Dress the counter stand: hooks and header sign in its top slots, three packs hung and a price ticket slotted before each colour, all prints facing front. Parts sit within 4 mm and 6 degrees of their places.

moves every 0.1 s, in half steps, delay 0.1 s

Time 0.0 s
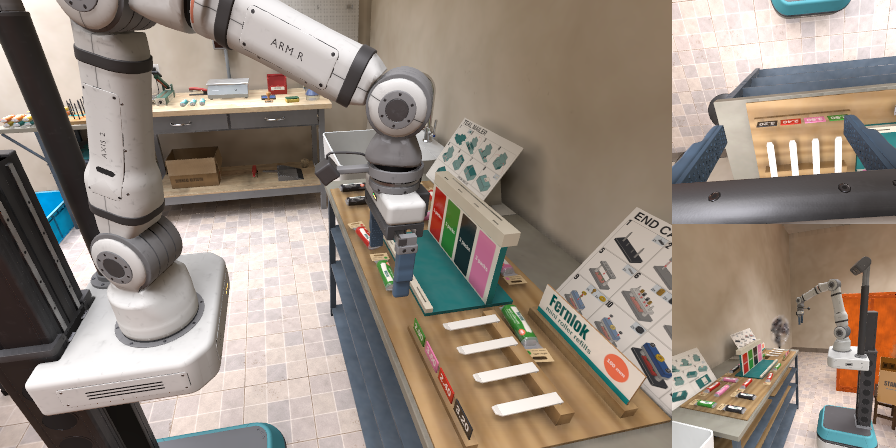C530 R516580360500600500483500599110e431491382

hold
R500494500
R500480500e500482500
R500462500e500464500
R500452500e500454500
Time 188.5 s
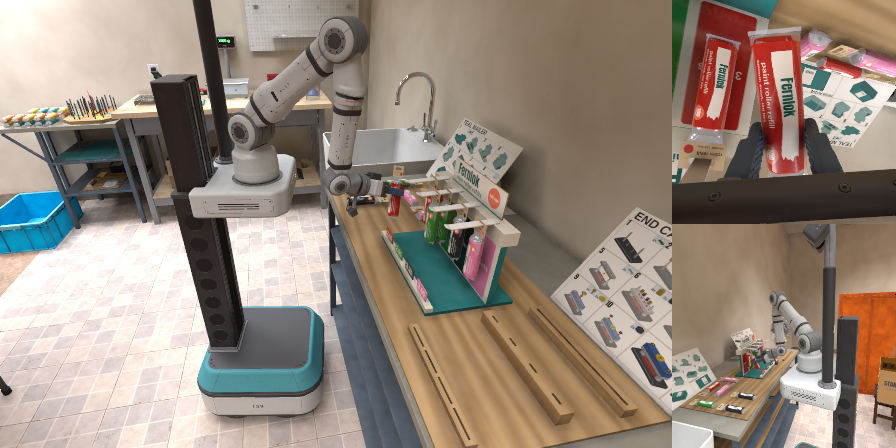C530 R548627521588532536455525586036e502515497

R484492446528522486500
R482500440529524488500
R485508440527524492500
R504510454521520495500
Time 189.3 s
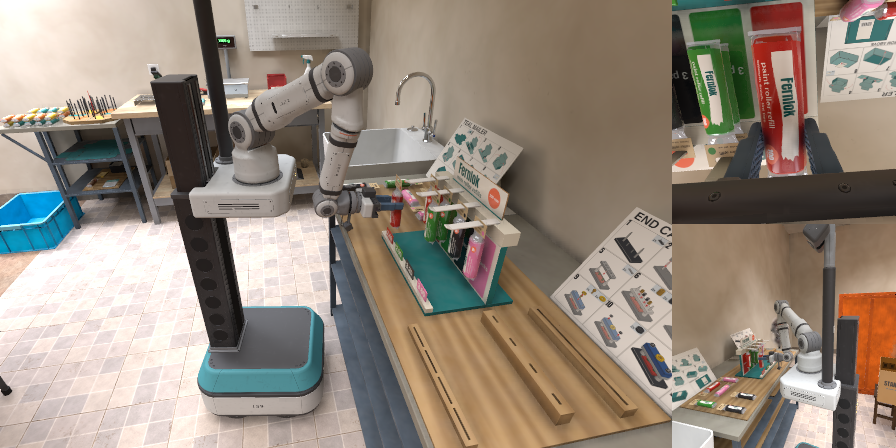C530 R547627503598510518482500598036e504529482

hold
R507502504
R516502504
R522502505
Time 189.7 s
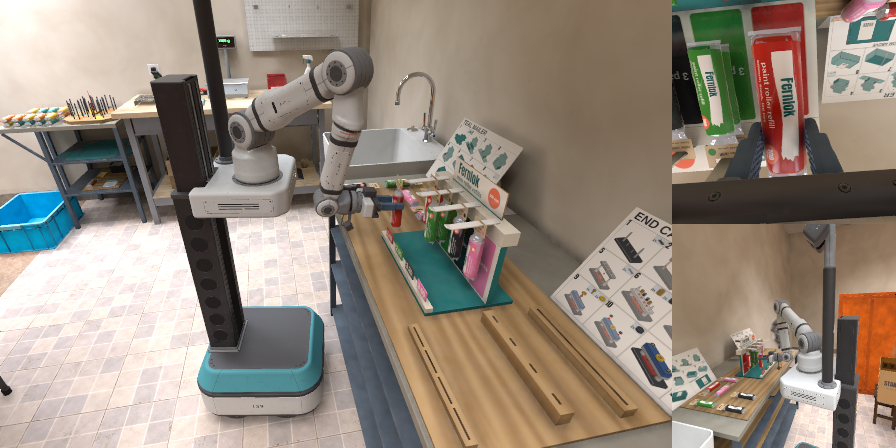C530 R547627504598511518482500598036e505529483

R522500505
R520502504
R517504502
R516506504
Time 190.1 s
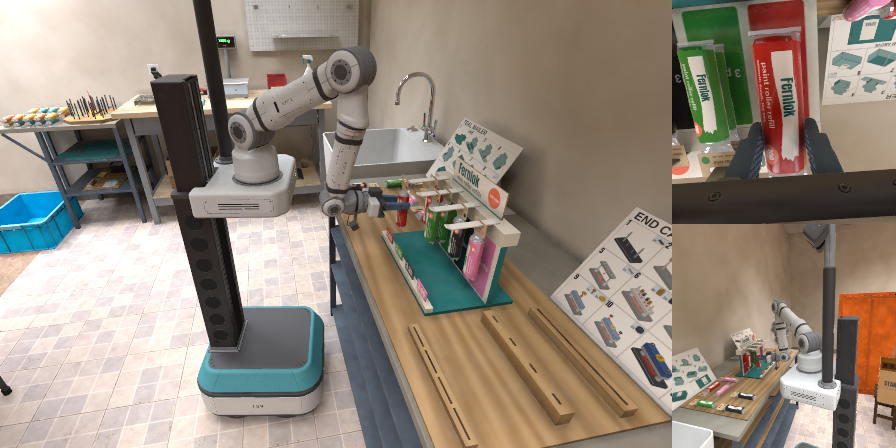C530 R552628505598511518482500598036e507529487

R518506505
R525502504
R533500506
R539498507
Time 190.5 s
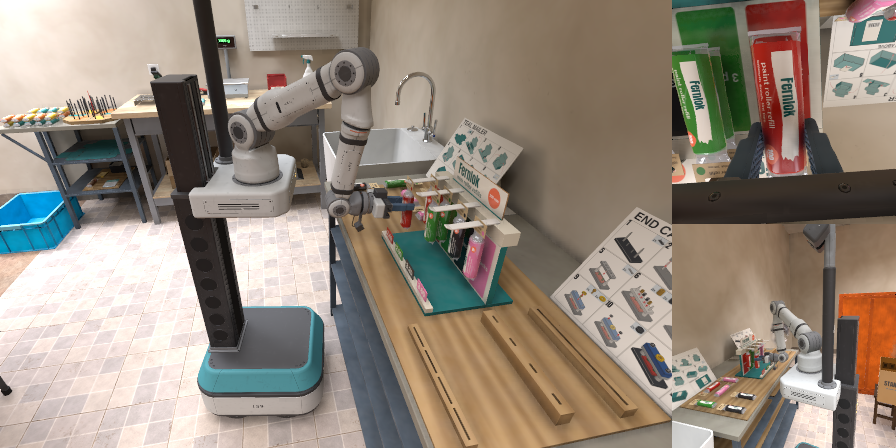C530 R556629505598511518482500598036e509530489

R539498507
R533498506
R525500504
R514500503
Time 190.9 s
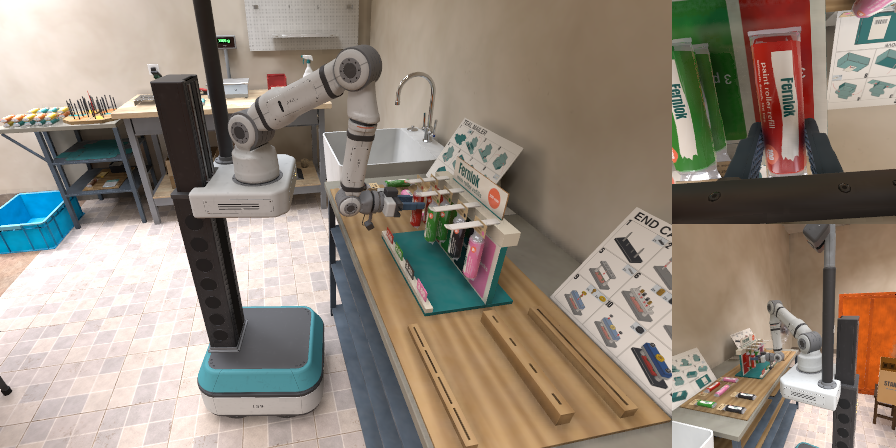C530 R564629507598511518482500598036e511529494

hold
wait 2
R500500500
R500500500500500500518
hold
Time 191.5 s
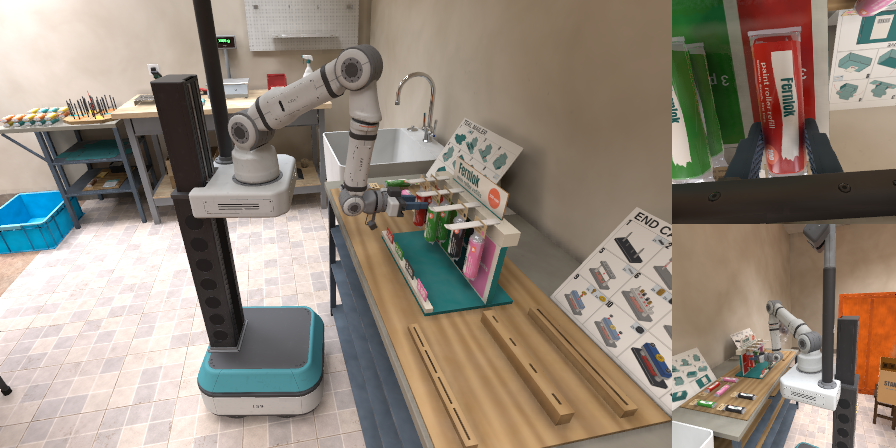C530 R566629507598511518482500598036e512529496

hold
hold
hold
hold
